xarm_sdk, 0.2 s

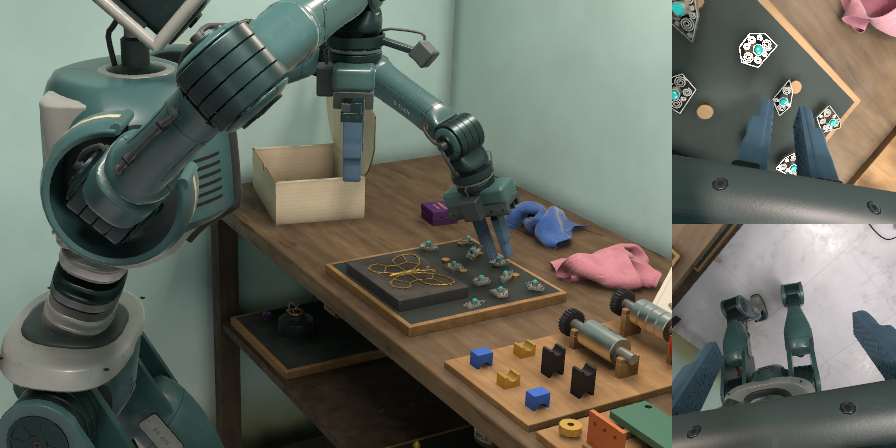R 323 -141 1171, 0 0 -100, 0 -100 0, 110. L 556 278 889, 36 2 -93, 81 -51 30, 19. Base. Camera 354 -1452 1567, -4 94 -35, 100 4 1
right.set_servo_cartesian([322.8, -141.2, 1171.2, -180.0, 0.0, 0.0])
right.set_gripper_position(850)
left.set_servo_cartesian([556.3, 278.2, 888.5, 162.3, -11.4, 61.4])
left.set_gripper_position(147)
base.move(0.0, 0.0, 0.0)

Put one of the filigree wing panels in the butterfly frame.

left.set_servo_cartesian([561.6, 279.8, 877.0, 162.1, -11.2, 61.4])
base.move(0.0, -0.1, 0.0)
